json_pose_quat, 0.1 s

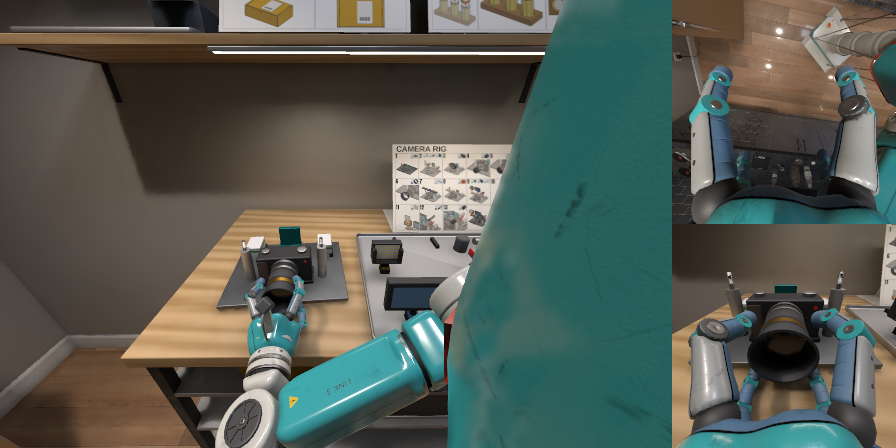R 402 -276 54, 66 -75 -2, -54 -45 -71, 78, tips 0 -46 123, 46 0 123, 0 46 123, -46 0 123. L 324 425 627, 0 0 -100, 0 -100 0, 126, tips 0 73 123, 73 0 123, 0 -73 123, -73 0 123. Base. Head -55 28. Camera 128 -75 386, 51 -72 -47, -82 -57 0
{"right": {"position": [0.402, -0.276, 0.054], "rotation": [0.022, 0.486, -0.522, 0.701], "gripper": 0.078, "thumb": [0.000, -0.046, 0.123], "index": [0.046, 0.000, 0.123], "middle": [0.000, 0.046, 0.123], "ring": [-0.046, 0.000, 0.123]}, "left": {"position": [0.324, 0.425, 0.627], "rotation": [0.001, 1.000, 0.000, 0.000], "gripper": 0.126, "thumb": [0.000, 0.073, 0.123], "index": [0.073, 0.000, 0.123], "middle": [0.000, -0.073, 0.123], "ring": [-0.073, 0.000, 0.123]}, "base": [0.000, 0.000, 0.000], "head": [-0.960, 0.490]}

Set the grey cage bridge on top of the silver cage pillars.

{"right": {"position": [0.398, -0.272, 0.055], "gripper": 0.079, "thumb": [0.000, -0.047, 0.123], "ring": [-0.047, 0.000, 0.124]}}
